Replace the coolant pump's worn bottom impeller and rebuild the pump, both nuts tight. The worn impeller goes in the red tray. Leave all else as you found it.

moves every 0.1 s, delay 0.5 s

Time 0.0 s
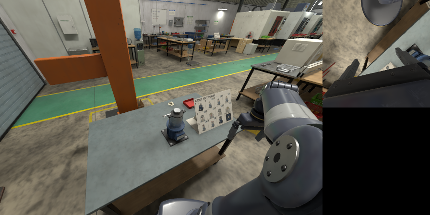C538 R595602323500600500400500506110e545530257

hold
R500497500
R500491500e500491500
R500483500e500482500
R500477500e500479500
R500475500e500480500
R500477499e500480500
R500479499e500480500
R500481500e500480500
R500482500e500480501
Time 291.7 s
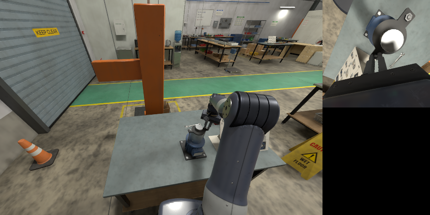C538 R581643375501600501417500556012e558546302

R498499498500557501500
R498499498500557501500
R499499499500552501500
R499499499500533500500
R499499499500511500500
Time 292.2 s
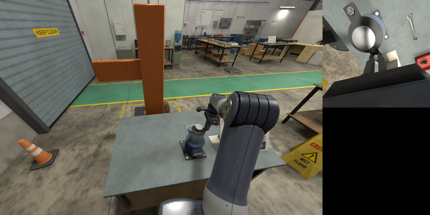C538 R581643375500600501511499599012e558546303

hold
hold
R499499499500500500510
R499499499500500500509
hold
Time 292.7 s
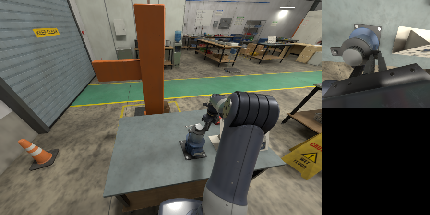C538 R581643375500600500586500550012e558546303

hold
R500500499500487501500
R500500499500464500500
R500499499500448500500
R500499499500443500500
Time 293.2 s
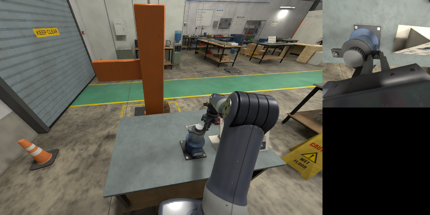C538 R581643375500600500587499549021e558546303

R501499499500443500500
R500500499500442500500
R500500499500444500500
R500499499500444500500
R500499499500443500500
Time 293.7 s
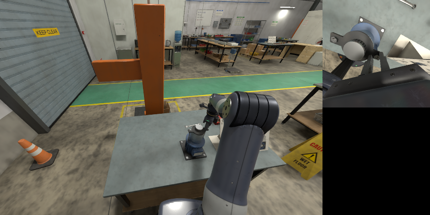C538 R581643375500600500555500583021e558546303

R500499499500442500500
R500500499500443500500
R500500499500443500500
R500499499500443500500
R500499500500443500500
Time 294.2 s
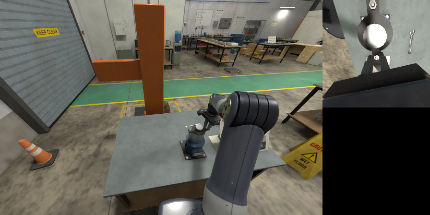C538 R581643375500600500453500588021e558546303

R501499500500442500500
R500500499500443500500
R500499499500443500500
R500499499500442500500
R500499499501443500500
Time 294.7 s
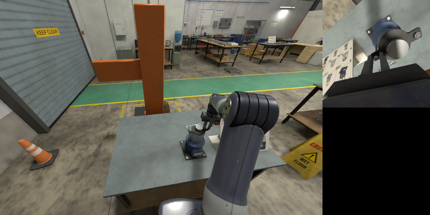C538 R581643375500600500400500499021e558546303

R500500499501443500500
R500499499500442500500
R500500499500443500500
R500500499500443500500
R501499499500443500500
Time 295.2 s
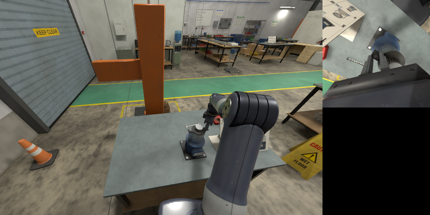C538 R581643375500600500456500410021e558546303

R501499499501456500500
R500499499501480500500
hold
R500499499500499500500
hold
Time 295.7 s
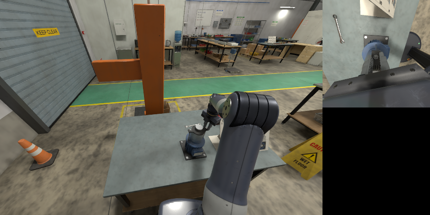C538 R581643375500600500559500419021e558546303

hold
R500500499500501500479
hold
hold
hold
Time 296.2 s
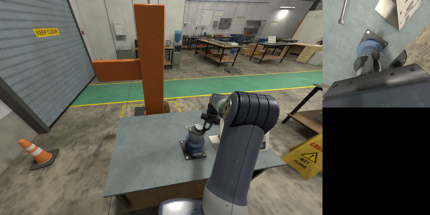C538 R581643375500600500586500449021e558546303

R500500499500513500500
R500500499500536500500
R501500499500552500500
R501500499500557500500
R501500499500556500500
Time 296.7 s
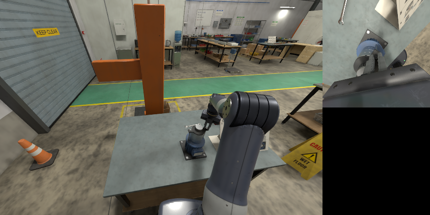C538 R581643375500600500586500449012e558546303

R501500499500557500500
R501500498499556500500
R501500498499556500500
R501500498500557500500
R501500497500557500500
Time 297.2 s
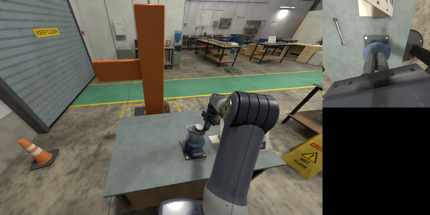C538 R581643375500600500534500406012e558546303

R501500497499557501500
R501500497499557501500
R500500497499557500500
R500500497499557500500
R500500497500558501500
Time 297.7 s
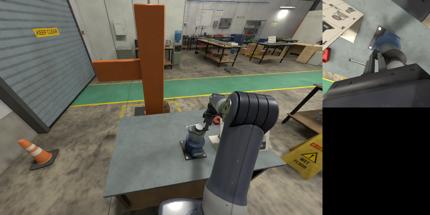C538 R581643375500600501432501427012e558546303

R499500497500556501500
R499500497499556501500
R499500497499558501500
R499500497499558501500
R498500498500558501500
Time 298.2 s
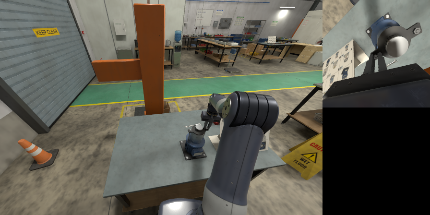C538 R581643375500600501404500527012e558546303

R498500498500557500500
R498500499500557500500
R498500499500557501500
R498500499500557501500
R499500499500544501500
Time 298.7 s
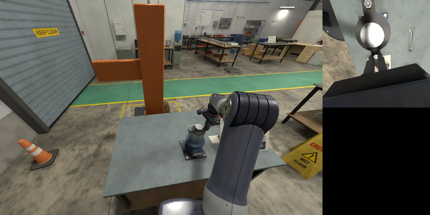C538 R582643375500600500479500598012e558546303

R499500500500522500500
hold
hold
hold
R499500500501499500510
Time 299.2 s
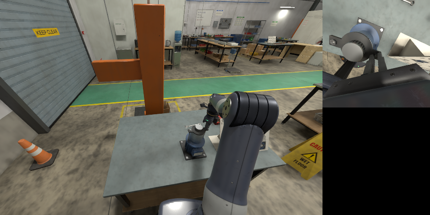C538 R581643375500600500576500565012e558546303

R499500500501499500509
hold
hold
R500499499500487500500
R500499499500464500500
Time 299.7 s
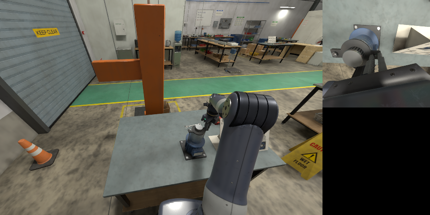C538 R581643375500600500587500549012e558546304

R500499499500448500500
R500499499500443500500
R500499499500443500500
R500500499500444500500
R500500499500444500500
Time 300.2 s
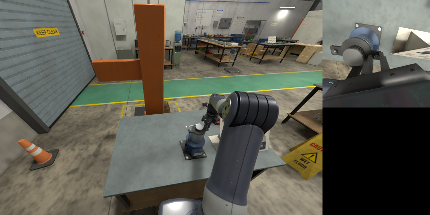C538 R581643375500600500579500562021e558546303

R500500499500442500500
R501499499500443500500
R501499499500443500500
R500499499500443500500
R500500499500442500500
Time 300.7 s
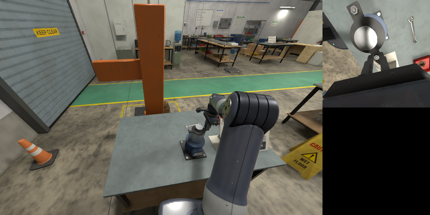C538 R581643375500600500483500599021e558546303

R500500500500443500500
R500499500500443499500
R500499499500443499500
R500499499500442500500
R500499499500442500500
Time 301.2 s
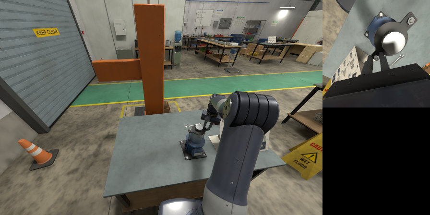C538 R581643375500600500405500530021e558546303

R500499499500443500500
R500500499500444500500
R500500499500442500500
R500499499500442500500
R500499499500443500500
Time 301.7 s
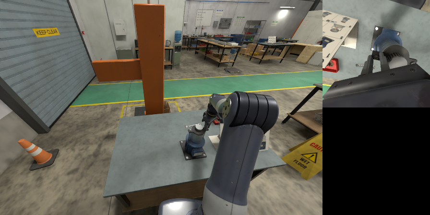C538 R581643375500600500422500437021e558546303

R500499499500443500500
R500500499501442500500
R500499499501456500500
R501499499500480500500
R501500499500495500500
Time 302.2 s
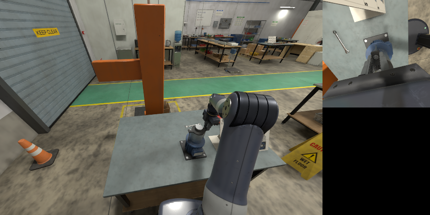C538 R581643375500600500529500404021e558546303

R500500499
hold
R500499500500500500479
hold
hold
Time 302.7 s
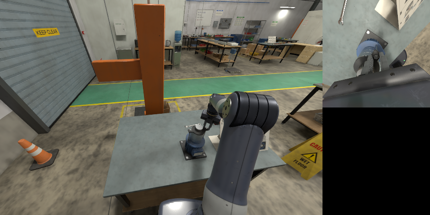C538 R581643375500600500586500449021e558546303

hold
R500500499500513500500
R500500499500536500500
R500500499500552500500
R500499499500556500500
